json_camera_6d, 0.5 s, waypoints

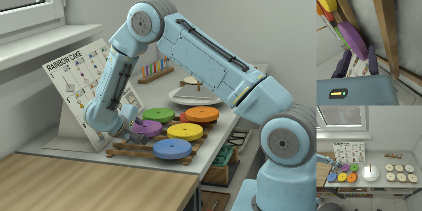R -73 97 1460, 44 37 82, -30 92 -25, 43. Base. Camera 570, -5 -95 -31
{"arm": {"position": [-0.073, 0.097, 1.460], "rotation": [0.846, 0.135, -0.516, -0.302, 0.919, -0.254], "gripper": 0.043}, "base": [0.000, 0.000, 0.000]}

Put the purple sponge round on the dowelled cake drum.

{"arm": {"position": [-0.067, 0.094, 1.470], "rotation": [0.845, 0.121, -0.521, -0.243, 0.954, -0.173], "gripper": 0.043}, "base": [0.000, 0.000, 0.000]}
